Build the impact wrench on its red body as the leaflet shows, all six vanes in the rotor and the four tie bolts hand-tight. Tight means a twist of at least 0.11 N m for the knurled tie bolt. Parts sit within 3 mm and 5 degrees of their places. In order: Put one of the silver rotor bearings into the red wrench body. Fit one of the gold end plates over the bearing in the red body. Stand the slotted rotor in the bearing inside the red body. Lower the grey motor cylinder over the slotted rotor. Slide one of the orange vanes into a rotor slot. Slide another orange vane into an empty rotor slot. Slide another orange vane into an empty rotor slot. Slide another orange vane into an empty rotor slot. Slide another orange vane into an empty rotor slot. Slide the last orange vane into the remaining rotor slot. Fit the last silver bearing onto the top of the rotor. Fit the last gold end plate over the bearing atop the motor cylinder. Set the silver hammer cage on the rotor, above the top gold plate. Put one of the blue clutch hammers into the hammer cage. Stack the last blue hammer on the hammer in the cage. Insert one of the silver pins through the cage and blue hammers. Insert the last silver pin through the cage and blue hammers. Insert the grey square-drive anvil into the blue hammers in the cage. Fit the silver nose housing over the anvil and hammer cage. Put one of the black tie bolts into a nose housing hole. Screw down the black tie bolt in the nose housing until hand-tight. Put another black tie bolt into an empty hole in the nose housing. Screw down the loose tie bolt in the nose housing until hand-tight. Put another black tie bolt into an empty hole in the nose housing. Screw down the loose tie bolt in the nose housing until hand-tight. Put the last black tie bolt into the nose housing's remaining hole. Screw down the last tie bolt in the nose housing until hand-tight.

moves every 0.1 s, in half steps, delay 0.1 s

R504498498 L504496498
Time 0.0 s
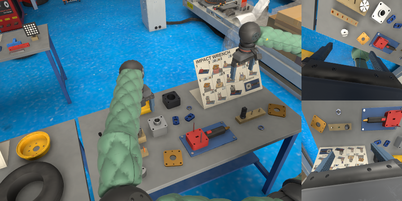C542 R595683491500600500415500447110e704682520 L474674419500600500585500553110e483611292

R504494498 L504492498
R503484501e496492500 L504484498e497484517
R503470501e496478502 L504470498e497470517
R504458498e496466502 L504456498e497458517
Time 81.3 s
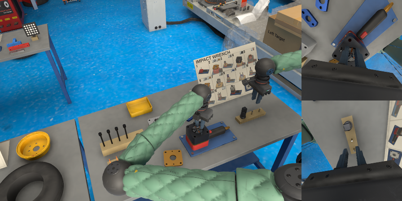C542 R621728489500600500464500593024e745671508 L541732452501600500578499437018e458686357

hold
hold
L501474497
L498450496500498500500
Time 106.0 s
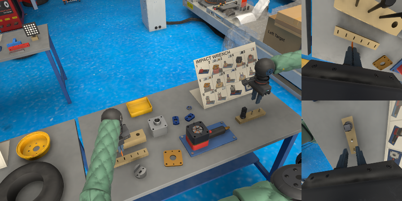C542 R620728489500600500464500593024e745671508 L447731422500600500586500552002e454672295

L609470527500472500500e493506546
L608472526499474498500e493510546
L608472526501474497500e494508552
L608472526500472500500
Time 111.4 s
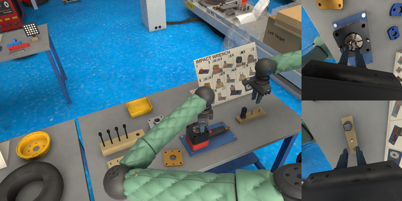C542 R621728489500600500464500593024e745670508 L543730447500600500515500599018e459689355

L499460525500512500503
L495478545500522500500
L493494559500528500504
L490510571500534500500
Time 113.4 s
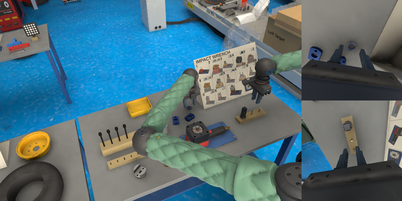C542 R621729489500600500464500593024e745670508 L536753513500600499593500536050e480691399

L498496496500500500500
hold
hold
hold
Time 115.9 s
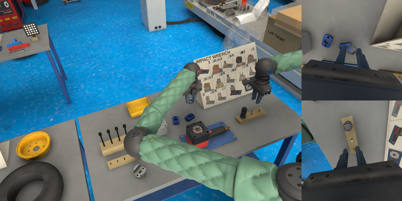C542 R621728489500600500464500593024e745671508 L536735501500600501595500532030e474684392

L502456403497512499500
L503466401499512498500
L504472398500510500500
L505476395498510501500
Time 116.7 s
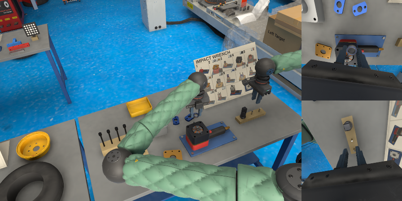C542 R621728489500600500464500593024e745671508 L537722460500600501599500516030e459678364

L503508432498508501500
L502516459
L500514482
L501504493
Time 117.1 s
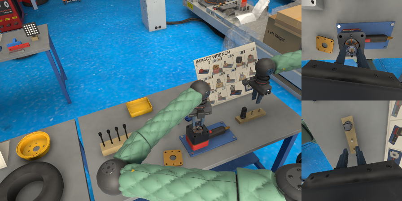C542 R621728489500600500464500593024e745671508 L538724448500600500599500511030e456678354

hold
hold
L500506496
L500514496501502497500
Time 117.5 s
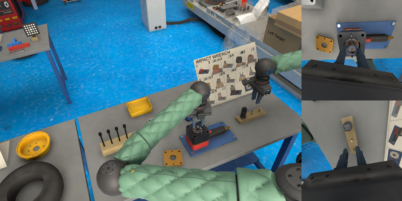C542 R621728489500600500464500593024e745671508 L538725448500600500599500511030e456678353

L499516498
L499514498500500500500
L499514498
L501514497
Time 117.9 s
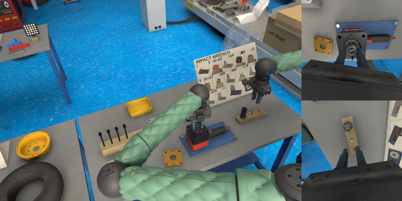C542 R620728489500600500464500593024e745671508 L538729448500600500599500510030e456680352

L501514497
L501512497
hold
hold
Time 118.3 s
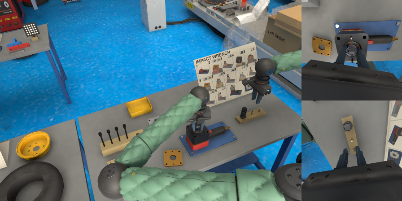C542 R621728489500600500464500593024e745671508 L538732448500600500599500511030e456682352

hold
L501498497500500500517
hold
hold
L499498498
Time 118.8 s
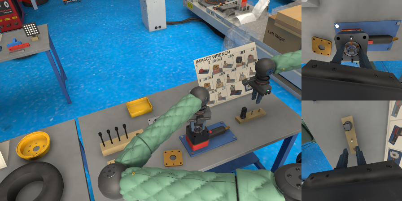C542 R621728489500600500464500593024e745671508 L538732448500600500599500510047e456682352

L499486498
L498462496
L495442494500500500505e494472501
L485434487e491464491
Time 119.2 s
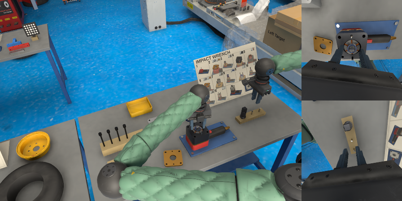C542 R620728489500600500464500593024e745671508 L538727447500600500599500510052e456681352

L472444478500502500511
L458466469
L442494459500504500516
L429518450500504500500
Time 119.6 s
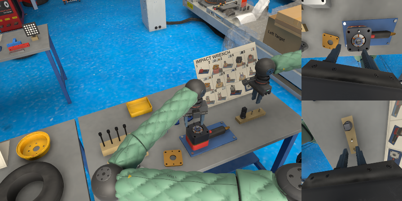C542 R621728489500600500464500593024e745670508 L531718443500600500600500509073e454674346

L424536443500504500514
L427546446500504500500
L432558451500504500511
L440570458501504502500e501512428
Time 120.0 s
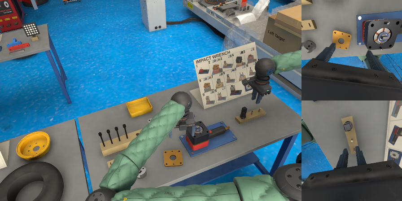C542 R620728489500600500464500593024e745670508 L516727432501600500600499506103e452675326

L452584465501504502505e503514447
L465592474e505520469
L480584485
L489570492
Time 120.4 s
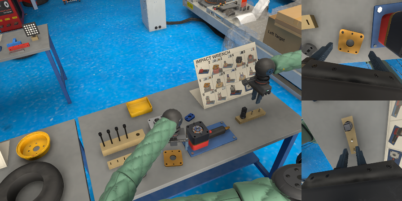C542 R620728489500600500464500593024e745671508 L506745426500600500600500504109e452677313

L497546495
L501518497
hold
hold
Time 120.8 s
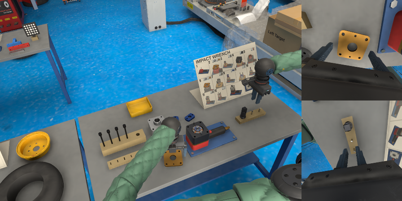C542 R620728489500600500464500593024e745671508 L505753425500600500600500504109e453681311

hold
L502498499
L503496501
hold
L503496501
hold
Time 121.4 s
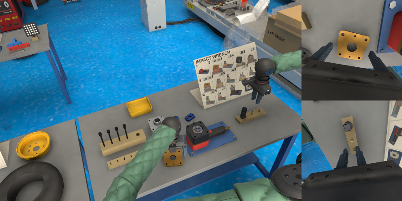C542 R620728489500600500464500593024e745671508 L505753425500600500600500504109e453681311

hold
L503512496
L503526496500502500500
L503528496
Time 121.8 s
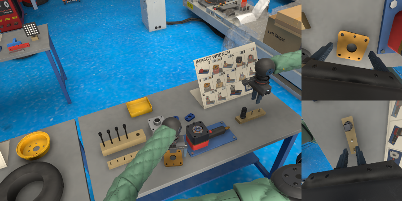C542 R620728489500600500464500593024e745671508 L506755425500600500600500504109e453681311

L502518499
L502508499
hold
hold
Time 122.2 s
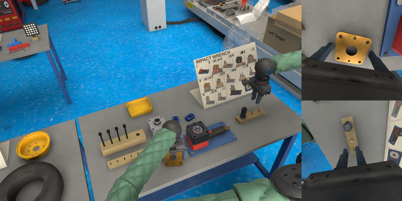C542 R620728489500600500464500593024e745671508 L506759425500600500600500503109e453683312

L501496497500500500471
hold
hold
hold
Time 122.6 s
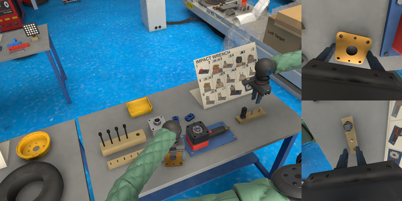C542 R620728489500600500464500593024e745671508 L506759425500600500600500503092e453683312

L502494499
L502472499
L503442501
L506412504500498500500
L512394507500496500500e494470520
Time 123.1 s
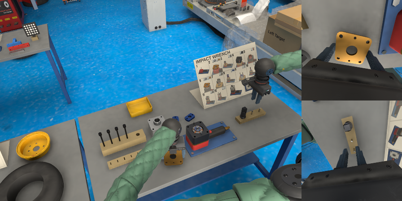C542 R620728489500600500464500593024e745671508 L506754425500600500600500503092e453682311

L525388515500492500500e493468537
L535394523500490500500e494474552
L551410533500486500500e497488572
L566422546500482500500e499490594
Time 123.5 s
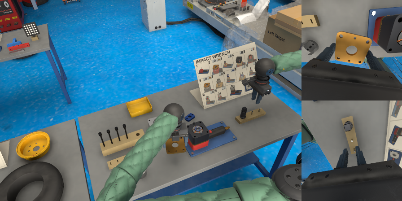C542 R620728489500600500464500593024e745671508 L510733428500600500600500508092e452675316

L579446553500478500500
L585466557500476500500
L590482557500476500500
L580494550500478500500
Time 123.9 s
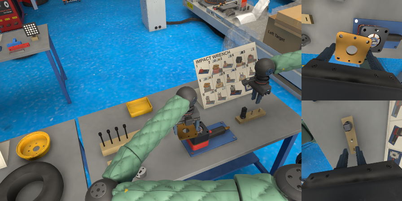C542 R620728489500600500464500593024e745671508 L525721439500600500597500524092e452675336

L558508537502484499500
L537518522502490499500
L514514506
hold
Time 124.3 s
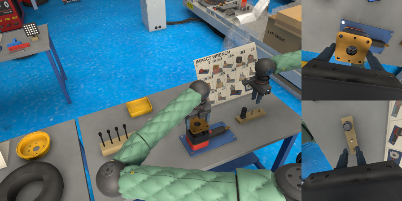C542 R621729489500600500464500593024e745671508 L538724447500600500593500535092e456679352

hold
hold
hold
hold
hold
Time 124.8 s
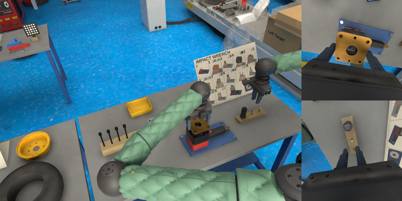C542 R621728489500600500464500593024e745671508 L538725448500600500593500536092e456679353

L498496496
hold
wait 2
L501502497
L501508497
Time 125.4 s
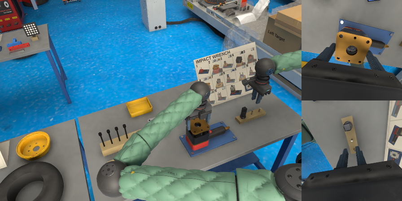C542 R621728489500600500464500593024e745671508 L538725448500600500593500536092e456680353

L501510497
L499508498
L499508498
L501506497e503502505
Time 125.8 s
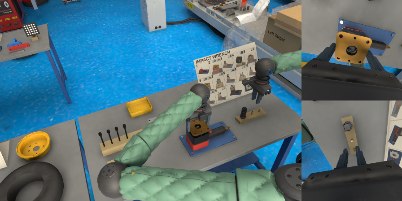C542 R621728489500600500464500593024e745671508 L538728448500600500593500536092e456681352

L501508497e503502505
L501506497
L501508497
L501506497
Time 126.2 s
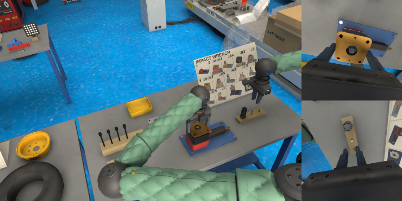C542 R621728489500600500464500593024e745671508 L538730448500600500593500536092e456681352

L501502497
hold
hold
L501498497500500500515
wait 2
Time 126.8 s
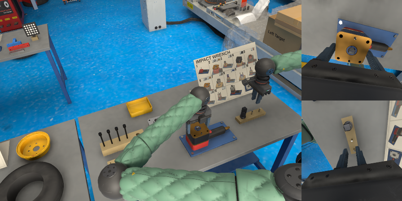C542 R621728489500600500464500593024e745670508 L538732448500600500593500536092e456682352

hold
hold
hold
L498488496
L498468496
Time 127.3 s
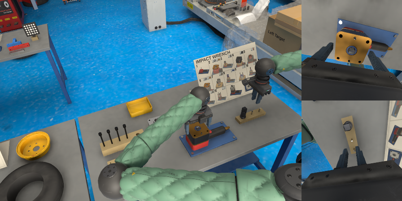C542 R621728489500600500464500593024e745671508 L538732448500600500593500536107e456682352

L489454492500504500500
L473456482500512500500
L449468469500520500495
L425482456500528500500
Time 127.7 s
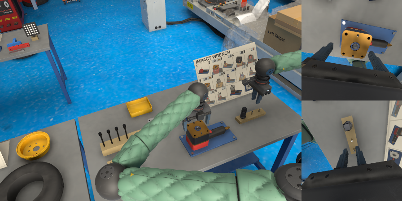C542 R621728489500600500464500593024e745671508 L534724445500600500595500530107e455679349

L410494448500534500491e483476404
L406502443500538500500
L409508444500538500496
L410512446500536500500
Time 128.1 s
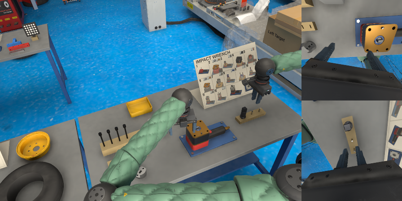C542 R620728489500600500464500593024e745671508 L516723435500600501600500505094e452674329

L408516447498536501496
L408518447499538503500
L410518446501538502496e507484419
L410520446500536500500e509484422
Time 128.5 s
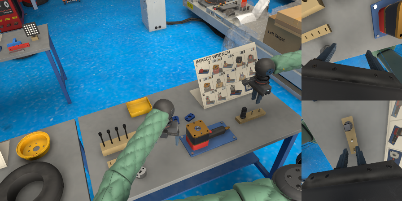C542 R620728489500600500464500593024e745671508 L496727424500600500598500478086e452671308

L410526446500536500496e512488432
L412532447500536500500
L417538451501534502497
L423544455501532502500
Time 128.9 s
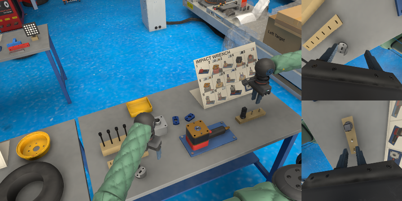C542 R620728489500600500464500593024e745671508 L477734412501600500588499453079e455668290

L438552463499526503500
L461552474498516501500
L483540488500508500500
L496518495
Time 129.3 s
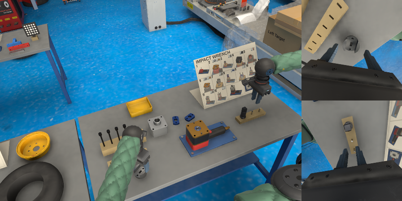C542 R620728489500600500464500593024e745671508 L466745406501600499580499440079e457668282

hold
hold
hold
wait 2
L503494501
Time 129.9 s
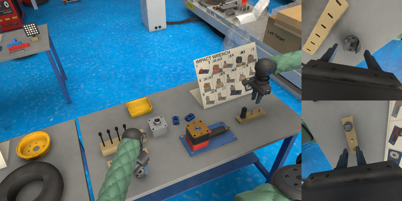C542 R620728489500600500464500593024e745671508 L465747405500600500579500439079e457668281

hold
L504496500
hold
hold
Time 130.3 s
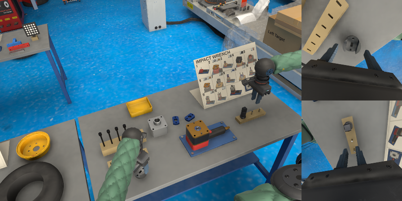C542 R620728489500600500464500593024e745671508 L465746406500600500579500439079e457668281

L502510499
L502526499501498502500
L502532499
L502528499
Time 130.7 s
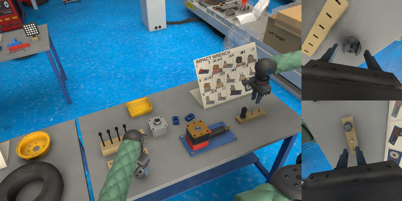C542 R620728489500600500464500593024e745671508 L465750406500600500580500440079e457669282

L503522501500500500500
L504514500
hold
L502498499
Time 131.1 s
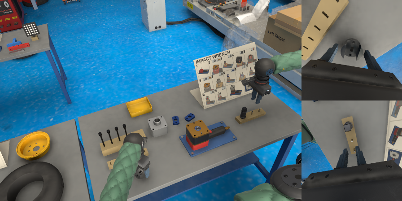C542 R620728489500600500464500593024e745671508 L465755406500600500580500440079e457671283

L502496499500500500469
hold
hold
hold
hold
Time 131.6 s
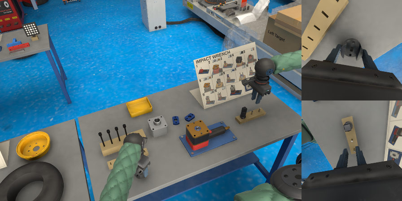C542 R620728489500600500464500593024e745671508 L465755406500600500580500440059e457671283

hold
L504492498
L507472501
L512448506500502500500e495488513
L530428517500506500500
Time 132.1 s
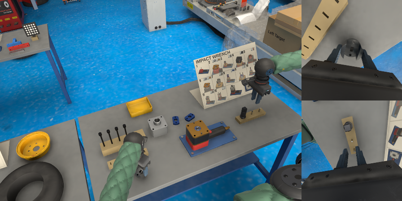C542 R620728489500600500464500593024e745671508 L466752406500600500580500440059e457671282

L551420527500510500500
L568426536500514500500
L575436541500516500500
L580446546500518500500
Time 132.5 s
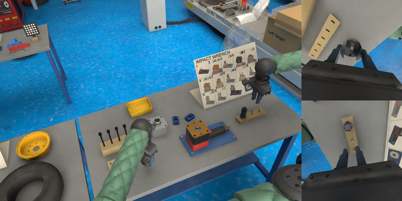C542 R620728489500600500464500593024e745671508 L477738412500600500575500433059e455668287

L585452548500520500500
L588460549500520500500e485508585
L593460550500520500500e487508593
L591464550500518500500e491506600
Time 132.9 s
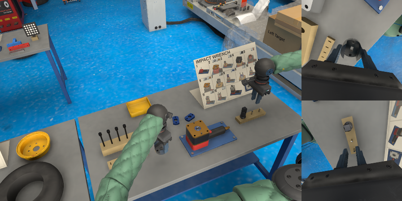C542 R620728489500600500464500593024e745671508 L494729423500600500564500423059e452670301

L591468550500518500500
L593468550500520500500
L591468550500520500500
L590472548502520499500
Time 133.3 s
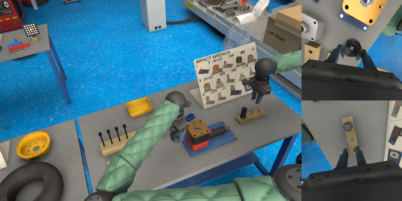C542 R620728489500600500464500593024e745671508 L513723433500600500553500415059e451671321

L591476550502520499500
L587482547500518500500e514506607
L581488543500516500500e518504602
L559498531500512500500e516508574
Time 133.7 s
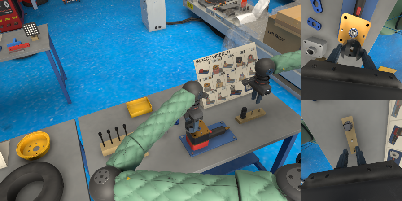C542 R620728489500600500464500593024e745671508 L532719444500600500541500409059e453673343

L536508518500508500500e510514544
L516506506e507510523
hold
hold
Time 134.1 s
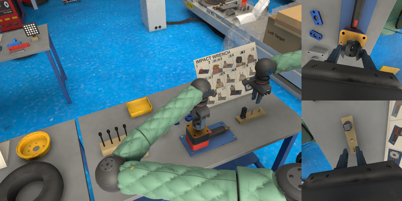C542 R621728489500600500464500593024e745671508 L539721448500600500536500407059e455674354

hold
hold
hold
L499498498
L498498496
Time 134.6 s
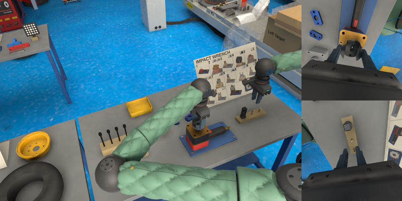C542 R621728489500600500464500593024e745670508 L539721448500600500536500407059e455674354

hold
hold
hold
L498502496502500499500
L498510496
